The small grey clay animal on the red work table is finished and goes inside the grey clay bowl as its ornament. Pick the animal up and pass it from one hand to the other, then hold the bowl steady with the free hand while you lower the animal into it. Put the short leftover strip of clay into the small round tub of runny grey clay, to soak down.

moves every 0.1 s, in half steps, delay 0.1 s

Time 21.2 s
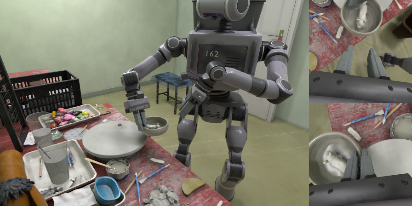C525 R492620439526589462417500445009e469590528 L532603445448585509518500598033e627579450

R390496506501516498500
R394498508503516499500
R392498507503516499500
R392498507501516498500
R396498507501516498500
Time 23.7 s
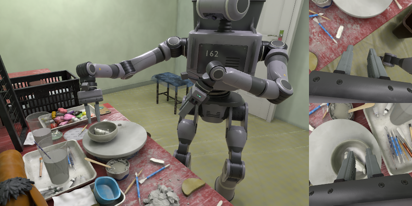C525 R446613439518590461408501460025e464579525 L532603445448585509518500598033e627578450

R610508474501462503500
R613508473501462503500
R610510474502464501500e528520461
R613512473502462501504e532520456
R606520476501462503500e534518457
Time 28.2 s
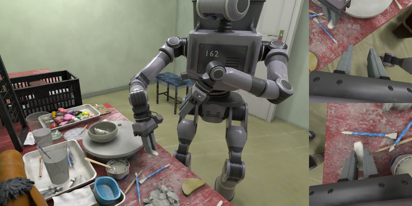C525 R503634421523595480443497418016e484589503 L532603445448585509518500598033e627578450

R469486486501526510500
R465490484501530510500
R459494483502534513500
R456498481502536513500
R456498481502536513500
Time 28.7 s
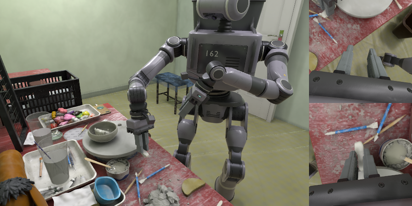C525 R494631418508597478425492435016e484586501 L532603445448585509518500598033e627578450

R456498481502536513500
R456498481501536514500
R456498481501536514500
R454496483502536513500
R456496484502534513500
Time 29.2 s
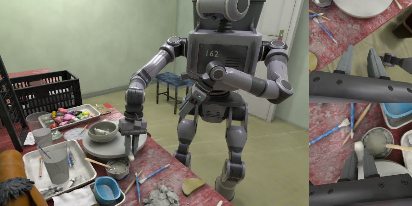C525 R482631412490597480409482462016e487582496 L532603445448585509518500598033e627578450

R461498487502530513500
R472498488501522510500
R482498492501516505500
R490498497
hold
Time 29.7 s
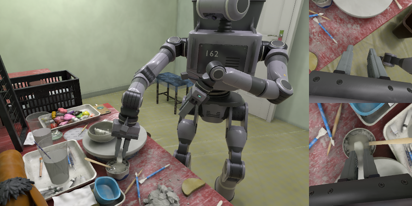C525 R473630409477596486405475484016e492576489 L532603445448585509518500598033e627578450

hold
R497516498
R494532494
R494536494
R498530496
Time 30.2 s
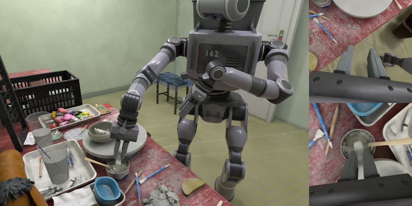C525 R472634408477596486405474485016e494576488 L532603445448585509518500598033e627578450

R499526497
R502524497
R502516492
R501510491
hold
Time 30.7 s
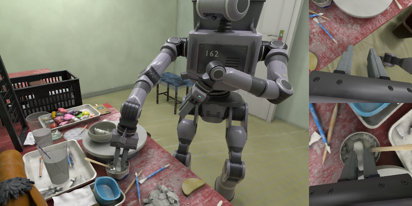C525 R472640407476596486405474484016e498576485 L532603445448585509518500598033e627578450

hold
hold
hold
hold
R500500500500500500507
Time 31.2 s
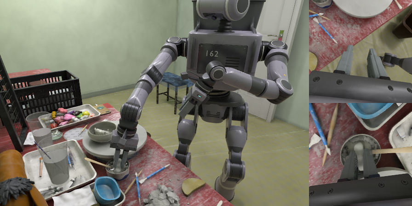C525 R472641407476596486405474484016e500575484 L532603445448585509518500598033e627578450

hold
hold
hold
hold
R500486500
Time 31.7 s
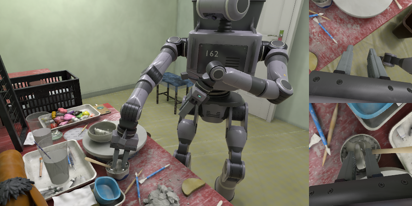C525 R472641407476596486405474484023e500575484 L532603445448585509518500598033e627578450

R500464500498500499504
R499444502497500498500
R501434505495500497513
R503436511488498488500
R501442519479496481514
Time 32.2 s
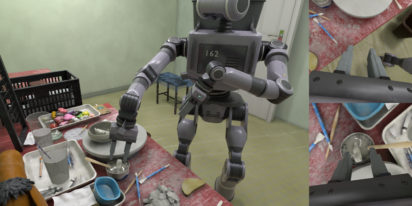C525 R472630407478596484404475485040e493575487 L532603445448585509518500598033e627578450

R498450524475496476500
R501456526473496475511
R503460523475496476500
R501464522476496477505
R502472517481496482500
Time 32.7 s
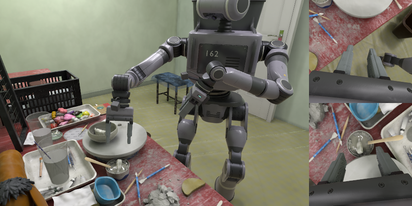C525 R473617412497593463401491486065e478581503 L532603445448585509518500598033e628578450

R500480512486498487500
R501490505492498493500
hold
R500500500
hold
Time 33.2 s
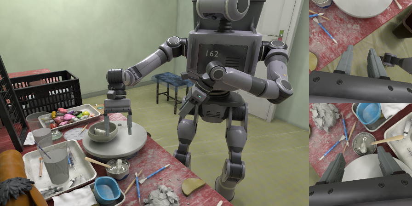C525 R473613415507588453401500484070e474583510 L532603445448585509518500598033e627578450

hold
hold
hold
hold
hold
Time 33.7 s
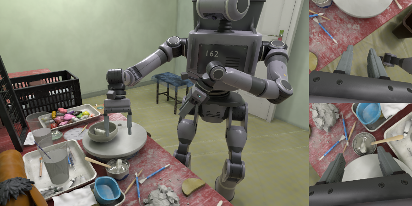C525 R473613415507588453401500484070e474583510 L532603445448585509518500598033e627578450

hold
hold
hold
hold
hold
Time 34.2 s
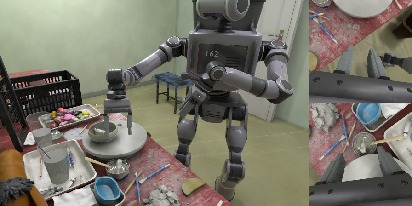C525 R473613415507588453401500484070e474583510 L532603445448585509518500598033e627578450

hold
hold
hold
hold
hold
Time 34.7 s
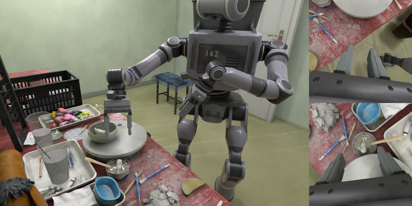C525 R473613415507588453401500484070e474583510 L532603445448585509518500598033e627578450

done
